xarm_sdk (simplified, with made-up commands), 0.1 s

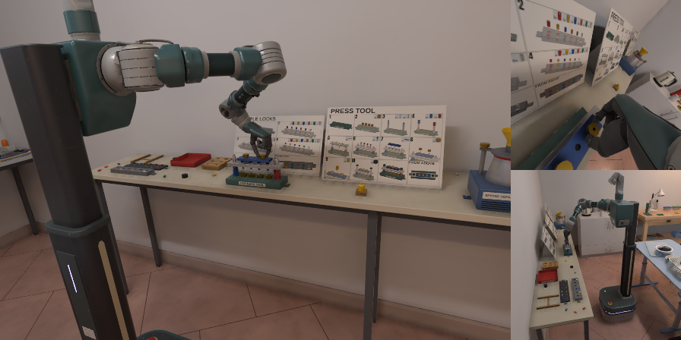R 539 -254 128, 1 -1 -100, 28 -96 1, 9, tips 15 29 124, 15 62 125, 6 43 69, -10 40 61, -21 39 55. Base. Camera -548 -750 457, 85 42 -31, 42 -91 -8
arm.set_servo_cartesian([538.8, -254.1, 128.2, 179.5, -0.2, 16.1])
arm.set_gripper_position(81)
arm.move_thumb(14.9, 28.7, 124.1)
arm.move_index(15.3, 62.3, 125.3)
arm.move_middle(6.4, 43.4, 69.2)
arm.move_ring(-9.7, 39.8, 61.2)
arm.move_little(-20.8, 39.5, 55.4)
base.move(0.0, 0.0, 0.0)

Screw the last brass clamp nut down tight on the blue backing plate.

arm.set_servo_cartesian([538.4, -253.5, 128.4, 179.4, -0.6, -14.4])
arm.set_gripper_position(0)
arm.move_thumb(16.9, 44.3, 120.0)
arm.move_index(18.3, 46.2, 120.2)
arm.move_middle(6.4, 43.4, 66.2)
arm.move_ring(-9.7, 39.8, 58.2)
arm.move_little(-20.8, 39.5, 53.4)
base.move(0.0, 0.1, 0.0)
